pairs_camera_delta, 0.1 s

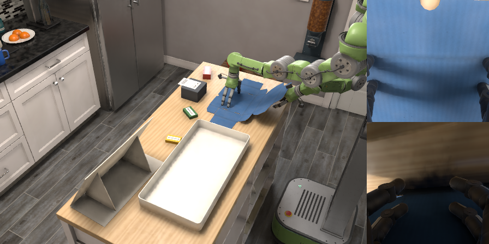R 513 -120 1994, -53 25 81, -65 49 -58, 55, tips 18 -36 147, 18 35 147, -18 37 147, -18 -35 147. L 276 -141 2102, -1 76 65, 49 -56 67, 126, tips 19 75 146, 18 -75 146, -18 -76 146, -18 76 146. Base. Camera 2133, -1 -77 -64

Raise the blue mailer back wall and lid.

R: position x=-29 y=-7 z=+18 rotation rx=+0.0 ry=+0.0 rz=+0.1 grip=+1 index index_x=+0 index_y=+0 index_z=+0 middle middle_x=+0 middle_y=+0 middle_z=+0 ring ring_x=+0 ring_y=+1 ring_z=+0 | L: position x=+5 y=+16 z=+7 rotation rx=-0.4 ry=+0.4 rz=-0.7 grip=-7 thumb thumb_x=-1 thumb_y=-4 thumb_z=+2 index index_x=+0 index_y=+6 index_z=+3 middle middle_x=+0 middle_y=+11 middle_z=+4 ring ring_x=+0 ring_y=-6 ring_z=+3 | base forward=+0 left=+0 turn_left=+0.0
